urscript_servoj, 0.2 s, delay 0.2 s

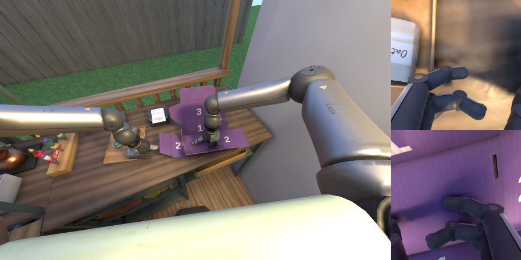R joints 91 26 -117 100 -66 -8 -100, 502 -141 8, 7 -6 -100, -12 -99 5, 58, tips 0 -97 132, 23 -7 135, 0 -21 98, -23 -5 133. L joints 98 43 -125 116 -54 -14 -108, 471 199 29, 15 -8 -99, 5 -99 9, 58, tips 0 97 132, 23 7 135, 0 22 98, -23 7 134. Torso joints 762. Base. Head -7 53. Camera 126 -9 659, 60 -8 -80, -12 -99 0
servoj([1.5837, 0.4460, -2.0412, 1.7428, -1.1467, -0.1474, -1.7430]) # right
rq_move(138) # right
set_thumb([0.000, -0.097, 0.132]) # right
set_index([0.023, -0.007, 0.135]) # right
set_middle([0.000, -0.021, 0.098]) # right
set_ring([-0.023, -0.005, 0.133]) # right
servoj([1.7066, 0.7528, -2.1749, 2.0296, -0.9368, -0.2431, -1.8923]) # left
rq_move(137) # left
set_thumb([0.000, 0.097, 0.132]) # left
set_index([0.023, 0.007, 0.135]) # left
set_middle([0.000, 0.022, 0.098]) # left
set_ring([-0.023, 0.007, 0.134]) # left
set_torso([0.762])
set_base([0.000, 0.000, 0.0000])
set_head([-0.1252, 0.9250])

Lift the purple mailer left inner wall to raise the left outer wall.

servoj([1.5696, 0.3993, -2.0600, 1.7061, -1.1759, -0.1570, -1.7175]) # right
rq_move(167) # right
set_thumb([0.000, -0.090, 0.137]) # right
set_index([0.023, -0.006, 0.135]) # right
set_ring([-0.023, 0.003, 0.140]) # right
servoj([1.6854, 0.7731, -2.1094, 2.0632, -0.8334, -0.2436, -1.9162]) # left
rq_move(132) # left
set_thumb([0.000, 0.101, 0.128]) # left
set_index([0.023, 0.007, 0.134]) # left
set_torso([0.761])
set_base([0.000, 0.000, 0.0001])
set_head([-0.1273, 0.9273])
